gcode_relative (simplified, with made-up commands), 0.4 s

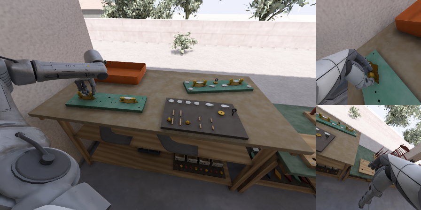R 501 -450 255, 0 0 -100, 100 0 0, 104, tips 9 -10 133, 25 112 135, 7 113 135, -11 113 131. L 483 713 69, 0 0 -100, 33 -94 0, 22, tips 15 -31 134, 25 -70 135, 7 -70 135, -11 -43 71. Base. Head 29 39. Camera 128 43 483, 68 38 -63, 49 -87 0

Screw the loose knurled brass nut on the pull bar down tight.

T2 G91 G1 X0.0 Y0.0 Z0.0 A0.0 B0.0 C0.0 S13.2
T2 M100 (thumb) 1.1 -5.1 0.3
T2 M100 (index) -0.1 4.3 0.0
T2 M100 (middle) 0.0 5.2 0.0
